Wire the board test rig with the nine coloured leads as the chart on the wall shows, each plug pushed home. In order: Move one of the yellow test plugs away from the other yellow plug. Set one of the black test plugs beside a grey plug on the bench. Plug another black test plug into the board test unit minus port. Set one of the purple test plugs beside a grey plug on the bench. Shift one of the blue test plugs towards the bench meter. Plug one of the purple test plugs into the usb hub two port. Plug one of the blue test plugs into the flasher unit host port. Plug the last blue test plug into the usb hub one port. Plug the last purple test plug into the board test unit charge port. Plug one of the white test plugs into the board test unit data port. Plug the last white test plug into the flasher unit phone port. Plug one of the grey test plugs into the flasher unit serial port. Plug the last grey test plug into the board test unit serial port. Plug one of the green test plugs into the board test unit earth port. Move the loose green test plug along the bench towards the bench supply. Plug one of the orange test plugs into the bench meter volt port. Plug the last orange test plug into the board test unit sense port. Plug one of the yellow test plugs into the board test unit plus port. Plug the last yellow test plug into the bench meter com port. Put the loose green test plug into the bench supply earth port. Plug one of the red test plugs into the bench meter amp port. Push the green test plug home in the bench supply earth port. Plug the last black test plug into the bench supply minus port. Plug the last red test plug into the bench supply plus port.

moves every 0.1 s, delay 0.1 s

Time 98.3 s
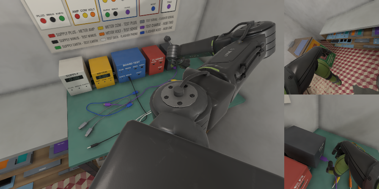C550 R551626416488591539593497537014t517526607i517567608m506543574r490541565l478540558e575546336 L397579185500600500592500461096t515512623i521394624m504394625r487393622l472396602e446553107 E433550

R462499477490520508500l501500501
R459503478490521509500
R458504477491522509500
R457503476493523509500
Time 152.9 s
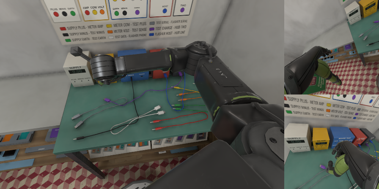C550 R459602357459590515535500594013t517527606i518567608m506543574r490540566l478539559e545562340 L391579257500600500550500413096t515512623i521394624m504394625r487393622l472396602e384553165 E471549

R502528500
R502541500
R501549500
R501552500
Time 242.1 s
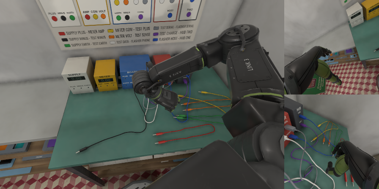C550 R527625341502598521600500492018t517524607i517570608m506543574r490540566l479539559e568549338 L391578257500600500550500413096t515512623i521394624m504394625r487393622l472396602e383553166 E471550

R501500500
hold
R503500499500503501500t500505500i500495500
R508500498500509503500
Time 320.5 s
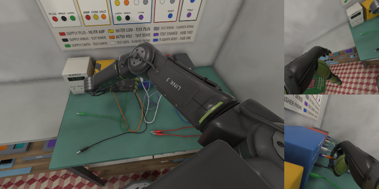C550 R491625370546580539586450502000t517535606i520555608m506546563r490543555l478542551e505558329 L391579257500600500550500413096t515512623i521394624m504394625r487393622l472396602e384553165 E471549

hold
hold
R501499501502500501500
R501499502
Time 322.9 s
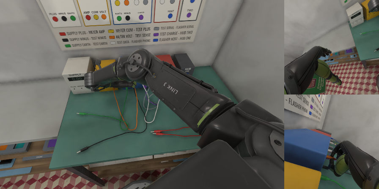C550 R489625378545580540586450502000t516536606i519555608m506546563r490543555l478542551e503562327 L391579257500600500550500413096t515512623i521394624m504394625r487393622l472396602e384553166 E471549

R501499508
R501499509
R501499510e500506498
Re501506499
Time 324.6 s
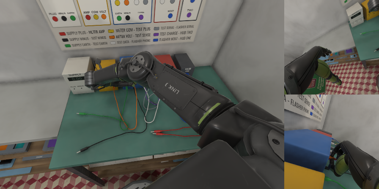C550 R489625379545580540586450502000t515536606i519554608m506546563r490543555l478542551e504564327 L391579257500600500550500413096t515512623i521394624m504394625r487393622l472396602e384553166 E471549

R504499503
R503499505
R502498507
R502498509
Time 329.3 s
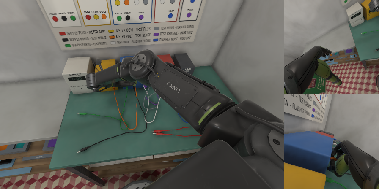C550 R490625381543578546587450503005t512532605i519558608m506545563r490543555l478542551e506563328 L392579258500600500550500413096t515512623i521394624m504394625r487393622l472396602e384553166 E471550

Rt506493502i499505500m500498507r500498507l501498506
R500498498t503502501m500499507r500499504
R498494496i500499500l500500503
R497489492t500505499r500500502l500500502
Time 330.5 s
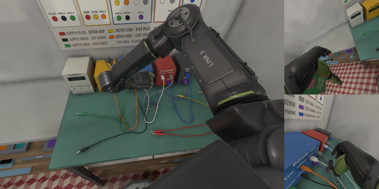C550 R506615365520588544591467525009t518530606i518565608m506543574r490540566l478540560e529538337 L391579257500600500550500413096t515512623i521394624m504394625r487393622l472396602e384553165 E471550

R551503483489482512500
R554505487489481509500
R554507492490480507500
R549509496493482505500e589518468
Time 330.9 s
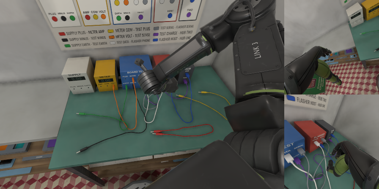C550 R528618359495595530584487553009t518530606i518565608m506543574r490540566l478540560e564531336 L391579257500600500550500413096t515512623i521394624m504394625r487393622l472396602e384553165 E471549

R545509499495484502500e586536458
R543509502496485501500e577545447
R542509502497485500500e567548436
R542508502499485500500e554549430
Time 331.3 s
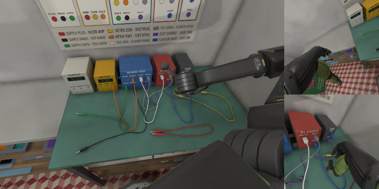C550 R547622359485597520568496574009t518530606i518565608m506543574r490540566l478540560e602544317 L391579257500600500550500413096t515512623i521394624m504394625r487393622l472396602e383553165 E471550

R546510502498483500500e543539424
R554512503497481499500e530519428
R551515503498483498500e518505446
R537519503498487499500e508498471
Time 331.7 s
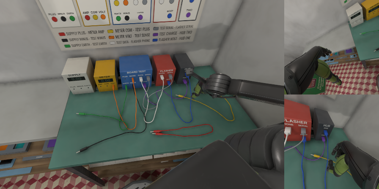C550 R567627360481598511546499589009t518530606i518565608m506543574r490540566l478540560e621560287 L391579257500600500550500413096t515512623i521394624m504394625r487393622l472396602e383553166 E471549

R520520502499493499500e503497490
R506516501500498500500e500498501
R500510500500500500500e499502503
R499503500e499501503
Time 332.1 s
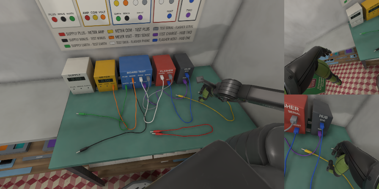C550 R575635360480598508537500593009t518530606i518565608m506543574r490540566l478540560e623560279 L391579257500600500550500413096t515512623i521394624m504394625r487393622l472396602e383553166 E471549

R500499500500500500500
hold
R500500500
R496506501500501500500
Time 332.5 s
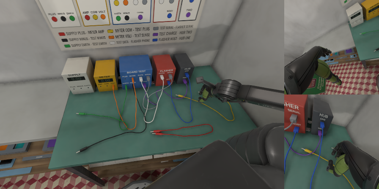C550 R575636361480598508537500593009t518530606i518565608m506543574r490540566l478540560e623560280 L391578257500600500550500413096t515512623i521394624m504394625r487393622l472396602e383553166 E471550

R493515502500503500500e495494520
R493519502500503500500e493492525
R495517501e494491521
R498512500500501500500e495494515
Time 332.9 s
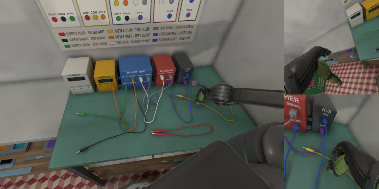C550 R572642361480598508539500592009t518530606i518565608m506543574r490540566l478540560e621558287 L391579257500600500550500413096t515512623i521394624m504394625r487393622l472396602e383553166 E471549

R499508500
R500505500
hold
hold
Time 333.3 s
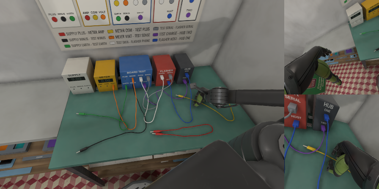C550 R572646361480598509540500592009t518530606i518564608m506543574r490540566l478540560e619556292 L391579257500600500550500413096t515512623i521394624m504394625r487393622l472396602e383553166 E471549

hold
Rt500505500i500495500
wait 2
Ri501495500
Ri501495500
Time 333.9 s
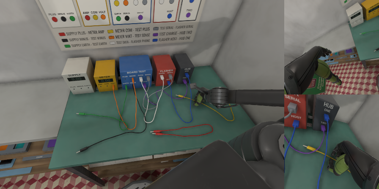C550 R572646361480598509540500592003t518534606i518560608m507543574r490540566l478540560e619556292 L391579257500600500550500413096t515512623i521394624m504394625r487393622l472396602e383553166 E471550

Rt500501500
Rt499502500i500495500
R500500499t500503500i500496500
Ri500496500
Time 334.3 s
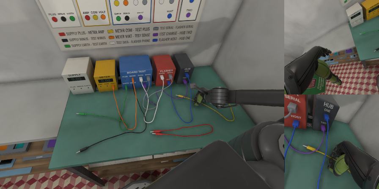C550 R572646361480598509540500592000t518535606i519555608m507543574r490540566l478540560e619556292 L391579257500600500550500413096t515512623i521394624m504394625r487393622l472396602e383553166 E471549

Rt500503501i501496500
Ri501496499
Rt500504500i501496499
hold
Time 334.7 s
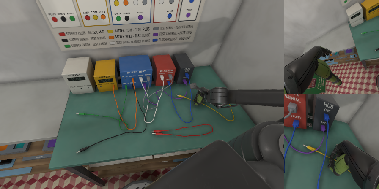C550 R572646361481598508540500592000t518538606i520551608m507543574r490540566l478540560e619556291 L391579257500600500550500413096t515512623i521394624m504394625r487393622l472396602e383553166 E471549

Rt500503498i500496497m500500499
Rt500508495i501492494m500500497r500500497l501500498
Rt501512492i502488491
Rm500500497l501500497
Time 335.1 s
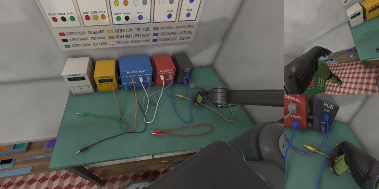C550 R572646361480598508540500592000t518538606i519551608m507543573r490540566l478540559e619556291 L391579257500600500550500413096t515512623i521394624m504394625r487393622l472396602e383553166 E471550

R501497500i502488492m500500497r500500497
R504494498m500500497l500500498e502498495
R511493495t501510495i502490494m500500497r500500497l500500498e505495488
R517494492t500506497i501493496m500500497r500500497l500500498
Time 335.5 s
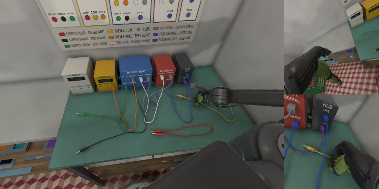C550 R573645361481598508540500592000t518538606i519551608m507543569r490540562l479540556e620556290 L391579257500600500550500413096t515512623i521394624m504394625r487393622l472396602e383553166 E471549

R520492491i501494496m500500497l500501498
R518489492m500500497r500501497l500501498
R511488494m500500497l500501498
R506491497m500501498l500501498
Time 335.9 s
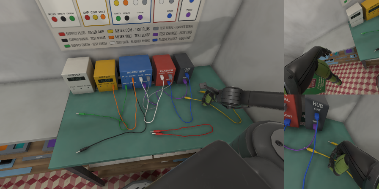C550 R581641357480598508540500592000t518538606i519551608m507543566r491540559l479540554e623553281 L391579257500600500550500413096t515512623i521394624m504394625r487393622l472396602e383553166 E471550

R502495499m500501498r499501498l500501498
Rm500501499
R500499500500500499500m500501499r499501499
Rr500502499
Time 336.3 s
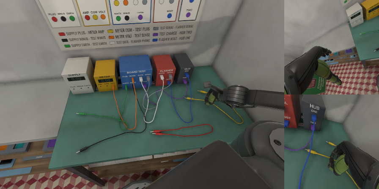C550 R582639357480598508540500592000t518538606i519551608m507544563r490542556l478542551e624553278 L391579257500600500550500413096t515512623i521394624m504394625r487393622l472396602e383553166 E471550

hold
R499500500
hold
hold
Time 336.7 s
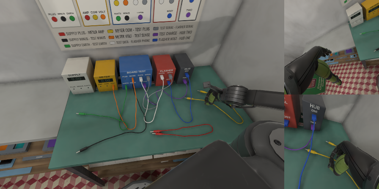C550 R582639357481598508540500592000t518538606i519551608m507545563r490543555l478542551e623553278 L391579257500600500550500413096t515512623i521394624m504394625r487393622l472396602e383553166 E471550

hold
hold
hold
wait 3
R509499498500498500500
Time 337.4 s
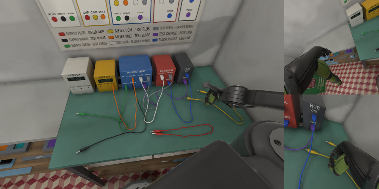C550 R582639357481598508540500592000t518538606i519551608m507545563r490543555l478542551e623553278 L391579257500600500550500413096t515512623i521394624m504394625r487393622l472396602e383553166 E471549

R520499495500495500500
R528501492500492500500
R531505491500490500500
R523511494500491500500
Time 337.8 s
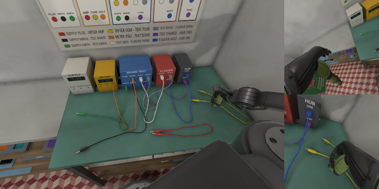C550 R592640354480598506532500595000t518538606i519551608m507545563r490543555l478542551e624550273 L391579257500600500550500413096t515512623i521394624m504394625r487393622l472396602e383553166 E471549

R511514497500493500500i502493496
R503512499t501508496i502492495
R500507500t500507496i500493495
Rt499506497i498494496
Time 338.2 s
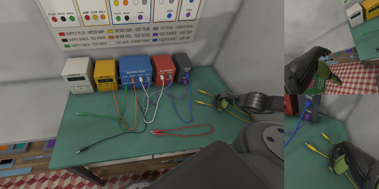C550 R596645353480598505523500597000t519538606i521551608m507545563r490543555l478542551e624549273 L391579257500600500550500413096t515512623i521394624m504394625r487393622l472396602e383553166 E471549

hold
hold
hold
hold
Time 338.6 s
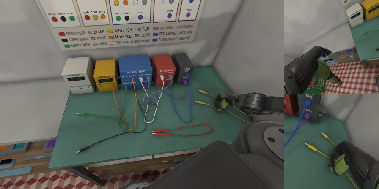C550 R596645353480598505524500597000t518538607i519551608m507545563r490543555l478542551e624549273 L391579257500600500550500413096t515512623i521394624m504394625r487393622l472396602e383553166 E471550

R498499501
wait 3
Rt501505497i501496496m500500501r500500501l500500501
Rt500497501i499505499m500499505r500500503l501498502
Rt500489501i498516499m499501507r500498507l500499504
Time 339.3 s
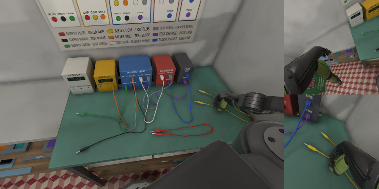C550 R596645353480598505524500597000t518538607i520551608m507545563r490543556l478542551e624549273 L391579257500600500550500413096t515512623i521394624m504394625r487393622l472396602e383553166 E471549

Rt499487501i497518500m499499509l500498505
Rt499488500m500498505l500499504
R499500500t499491500m500499504r500500502l500500502
Rt500494499m500500502r500500502l501500502
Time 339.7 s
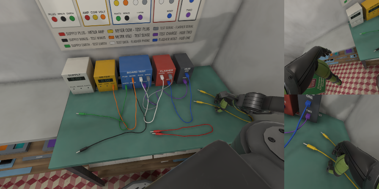C550 R596645353480598505524500597014t517527607i517568608m506544572r490541562l478539556e624549273 L391579257500600500550500413096t515512623i521394624m504394625r487393622l472396602e383553166 E471549

Rr500500502
R500497500m500500501r500500502
R500492500t500501500l500500502
R500484500t500502501r500499501
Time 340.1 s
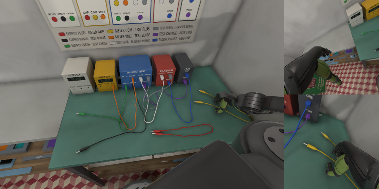C550 R596645353480598505524500597021t517521606i517570608m506544574r490541565l479539558e624549273 L391579257500600500550500413096t515512623i521394624m504394625r487393622l472396602e383553166 E471550

R499475500e500484492
R501470500t500502500r500499501e499480491
R505468499e498475490
R506471498
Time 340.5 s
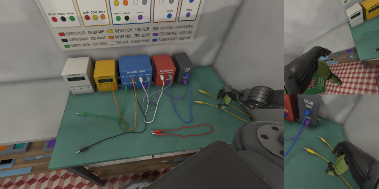C550 R597636353480598505524500597019t517523607i517570608m506544574r490540566l478539560e624543270 L391579257500600500550500413096t515512623i521394624m504394625r487393622l472396602e383553166 E471549

R507479498500499500500
R506488499
hold
hold
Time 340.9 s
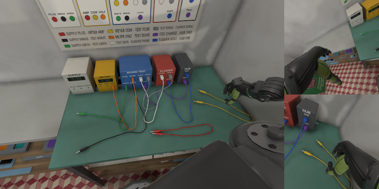C550 R600626352480598505523500597018t517524606i517570608m506544574r490540566l478539560e623533268 L391579257500600500550500413096t515512623i521394624m504394625r487393622l472396602e383553166 E471550

hold
R487504504501500505500t500504500i501495500
R474510507503501510500
R466516509504501514500t500504500
